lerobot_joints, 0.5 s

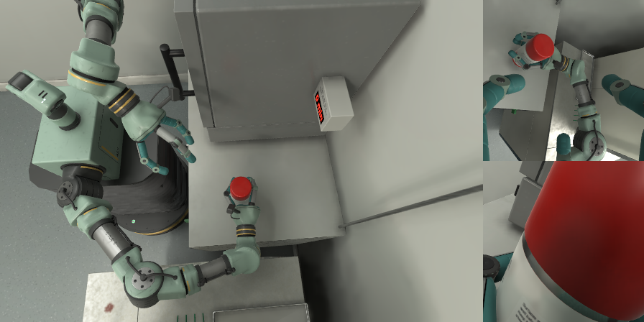R joints 110 51 -127 74 -138 -83 8, 563 -207 98, 6 99 -9, 100 -6 0, 29, tips 0 -33 146, 11 14 142, -13 12 142. L joints 151 -2 -91 76 -84 77 27, 403 -205 353, 56 -48 -68, 53 -42 74, 93, tips 0 55 147, 47 -27 147, -47 -27 147. Torso joints 198. Camera 520 -436 915, 4 35 -94, 100 -8 2
{"right_j1.pos": 110.2, "right_j2.pos": 51.2, "right_j3.pos": -127.0, "right_j4.pos": 74.0, "right_j5.pos": -137.8, "right_j6.pos": -82.9, "right_j7.pos": 8.3, "right_grip.pos": 21, "right_thumb_x.pos": 0.0, "right_thumb_y.pos": -33.2, "right_thumb_z.pos": 145.9, "right_index_x.pos": 10.8, "right_index_y.pos": 13.7, "right_index_z.pos": 141.8, "right_middle_x.pos": -12.6, "right_middle_y.pos": 11.9, "right_middle_z.pos": 142.4, "left_j1.pos": 151.0, "left_j2.pos": -1.6, "left_j3.pos": -91.4, "left_j4.pos": 76.5, "left_j5.pos": -84.4, "left_j6.pos": 76.5, "left_j7.pos": 27.2, "left_grip.pos": 66, "left_thumb_x.pos": 0.0, "left_thumb_y.pos": 54.7, "left_thumb_z.pos": 146.5, "left_index_x.pos": 47.5, "left_index_y.pos": -27.4, "left_index_z.pos": 146.5, "left_middle_x.pos": -47.2, "left_middle_y.pos": -27.1, "left_middle_z.pos": 146.9, "t1.pos": 197.9}

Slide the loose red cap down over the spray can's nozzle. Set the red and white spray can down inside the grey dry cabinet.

{"right_j1.pos": 107.3, "right_j2.pos": 50.4, "right_j3.pos": -126.8, "right_j4.pos": 72.1, "right_j5.pos": -137.6, "right_j6.pos": -83.1, "right_j7.pos": 6.6, "right_grip.pos": 10, "right_thumb_x.pos": 0.0, "right_thumb_y.pos": -30.1, "right_thumb_z.pos": 145.0, "right_index_x.pos": 9.8, "right_index_y.pos": 10.7, "right_index_z.pos": 140.8, "right_middle_x.pos": -13.1, "right_middle_y.pos": 9.9, "right_middle_z.pos": 142.4, "left_j1.pos": 151.6, "left_j2.pos": -1.4, "left_j3.pos": -91.2, "left_j4.pos": 76.3, "left_j5.pos": -84.1, "left_j6.pos": 77.2, "left_j7.pos": 26.7, "left_grip.pos": 66, "left_thumb_x.pos": 0.0, "left_thumb_y.pos": 54.9, "left_thumb_z.pos": 146.5, "left_index_x.pos": 47.7, "left_index_y.pos": -27.7, "left_index_z.pos": 146.5, "left_middle_x.pos": -47.2, "left_middle_y.pos": -27.7, "left_middle_z.pos": 146.8, "t1.pos": 197.9}
